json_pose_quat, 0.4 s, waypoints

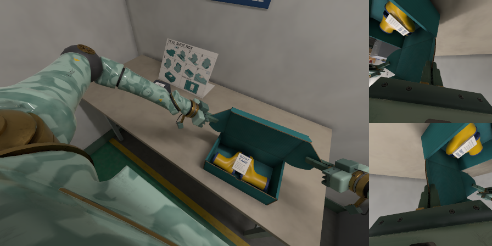R 548 -188 989, 51 64 -58, -79 61 -3, 3. L 527 182 987, 56 -59 -58, 73 68 2, 3. Base. Head 35 50. Camera 98 44 1473, 53 37 -77, 57 -82 0
{"right": {"position": [0.548, -0.188, 0.989], "rotation": [0.418, -0.399, 0.793, 0.193], "gripper": 0.003}, "left": {"position": [0.527, 0.182, 0.987], "rotation": [0.423, 0.358, 0.813, -0.177], "gripper": 0.003}, "base": [0.000, 0.000, 0.000], "head": [0.611, 0.871]}

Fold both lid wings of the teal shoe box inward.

{"right": {"position": [0.537, -0.179, 0.987], "rotation": [0.437, -0.321, 0.826, 0.154]}, "left": {"position": [0.517, 0.173, 0.985], "rotation": [0.439, 0.275, 0.844, -0.138]}}
